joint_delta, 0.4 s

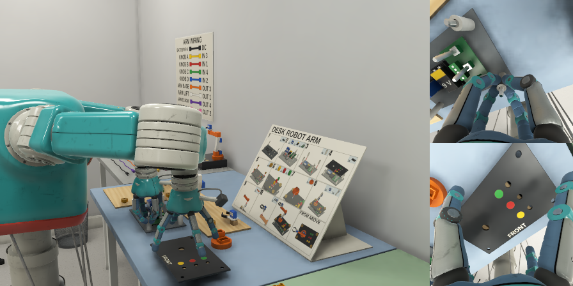R joints 69 83 -76 138 -97 75 71, 319 -302 57, 1 0 -100, -100 1 -1, 126, tips 0 -73 123, 95 0 110, 0 72 124, -96 0 109. L joints 86 6 -79 98 -102 90 32, 300 -72 33, 4 5 -100, 25 -97 -4, 8, tips 0 11 123, 10 0 123, 0 -11 123, -12 0 123. Torso joints 377. Base. Camera 5 -1112 450, 42 89 -19, 90 -43 -1

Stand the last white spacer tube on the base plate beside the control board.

Rt500500500i502500498m500500500r500500500 L500499498498499499499510t500506500i507500500m500494500r495500500 B500500500
